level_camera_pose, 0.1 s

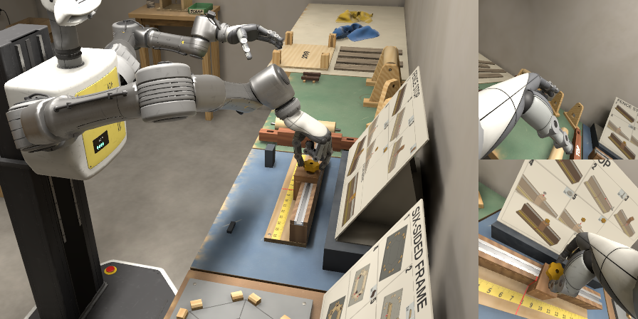R 172 632 1096, -1 100 1, 93 1 -37, 22, tips 14 23 134, 17 76 135, 7 48 68, -11 46 61. L 72 485 1603, 54 38 -75, -84 22 -49, 104, tips 9 10 133, 25 -112 135, 6 -113 135, -11 -113 131. Base. Camera 750, -1 49 87, 100 2 0
R543658524499600501593501463022t500500500i500500500m500500500r500500500 L518621651554538425416522451104t500500500i500500500m500500500r500500500 B500500500

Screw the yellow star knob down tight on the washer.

R543658524500600500566500425007t501516496i502485497m500500499r499501499
